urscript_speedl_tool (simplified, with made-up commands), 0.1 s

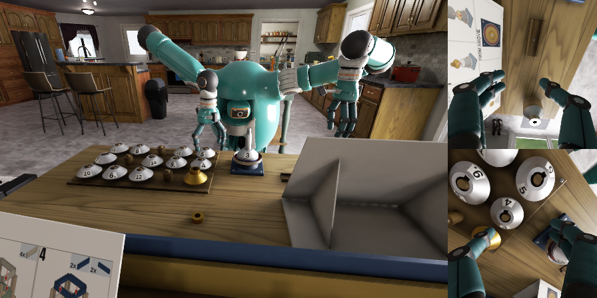R -54 328 753, 0 100 1, 78 -1 63, 91, tips 0 -55 145, 12 53 147, -12 54 147. L 350 220 627, -1 100 0, 1 0 100, 57, tips 0 37 146, 12 -37 147, -12 -37 147. Base. Camera 423, 0 42 91, 100 0 0

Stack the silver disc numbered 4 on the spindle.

right: speedl(in_tool([0.039, -0.135, 0.109, -0.10, 0.00, 0.00]), a=5)
right: rq_move(69)
right: set_thumb([0.000, 0.000, 0.000])
right: set_index([0.000, 0.000, 0.000])
right: set_middle([0.000, 0.000, 0.000])
left: speedl(in_tool([0.000, 0.000, 0.000, 0.00, 0.00, 0.00]), a=5)
left: rq_move(141)
left: set_thumb([0.000, 0.000, 0.000])
left: set_index([0.000, 0.000, 0.000])
left: set_middle([0.000, 0.000, 0.000])
set_base([0.000, 0.000, 0.00])
